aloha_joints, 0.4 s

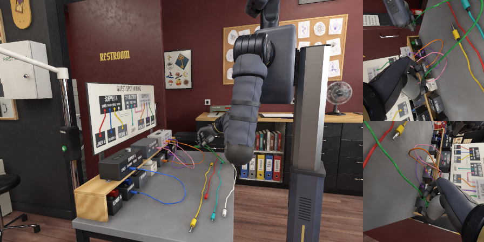R joints 33 59 -79 102 -26 -8 22, 488 -209 86, 73 -4 -69, 8 100 2, 2, tips 17 35 106, 18 57 108, 7 45 62, -10 43 56, -22 42 51. L joints 2 14 -65 117 -41 -82 -2, 369 33 137, 50 56 -66, -68 73 11, 1, tips 16 -35 107, 18 -57 108, 7 -45 62, -10 -43 56, -22 -42 51. Torso joints 853. Base. Camera -75 915 435, 52 -84 -16, -86 -52 -3
[0.037, 0.245, -1.132, 2.037, -0.712, -1.427, -0.037, 0.01, 0.016, -0.035, 0.107, 0.018, -0.057, 0.108, 0.007, -0.045, 0.062, -0.010, -0.043, 0.056, -0.022, -0.042, 0.051, 0.568, 1.032, -1.386, 1.775, -0.457, -0.135, 0.382, 0.02, 0.017, 0.035, 0.106, 0.018, 0.057, 0.108, 0.007, 0.045, 0.062, -0.010, 0.043, 0.056, -0.022, 0.042, 0.051, 0.853, 0.000, 0.000, 0.000]

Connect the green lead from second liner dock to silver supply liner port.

[0.225, 0.195, -1.122, 1.994, -0.418, -1.360, -0.277, 0.00, 0.016, -0.042, 0.103, 0.020, -0.049, 0.104, 0.007, -0.044, 0.063, -0.010, -0.044, 0.056, -0.022, -0.042, 0.051, 0.785, 0.925, -1.518, 1.486, -0.463, 0.261, 0.330, 0.00, 0.017, 0.042, 0.102, 0.019, 0.050, 0.104, 0.007, 0.045, 0.062, -0.011, 0.044, 0.055, -0.022, 0.042, 0.051, 0.853, 0.000, 0.000, 0.000]
